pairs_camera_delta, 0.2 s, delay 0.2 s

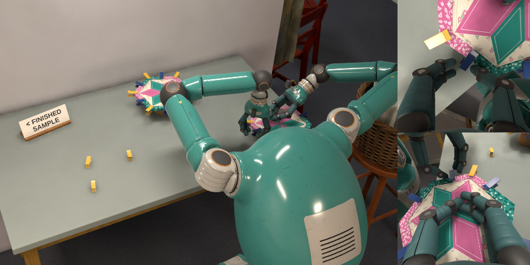R 279 -60 2028, -73 68 4, -44 -52 73, 0, tips 0 -10 143, 12 2 146, -12 -1 141. L 198 0 1973, -6 74 67, 90 33 -29, 26, tips 0 21 145, 12 -22 147, -12 -22 146. Base. Camera 2182, 5 -74 -67

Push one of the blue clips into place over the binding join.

R: position x=+3 y=+12 z=+7 rotation rx=-0.2 ry=+0.1 rz=-0.8 thumb thumb_x=+0 thumb_y=+0 thumb_z=+0 index index_x=+0 index_y=+0 index_z=-1 middle middle_x=+0 middle_y=+7 middle_z=+5 | L: position x=+2 y=-2 z=+3 rotation rx=+0.2 ry=-0.2 rz=-0.3 grip=-13 thumb thumb_x=+0 thumb_y=-7 thumb_z=+0 index index_x=+0 index_y=+9 index_z=+0 middle middle_x=+0 middle_y=+7 middle_z=+0 | base forward=+0 left=+0 turn_left=+0.0
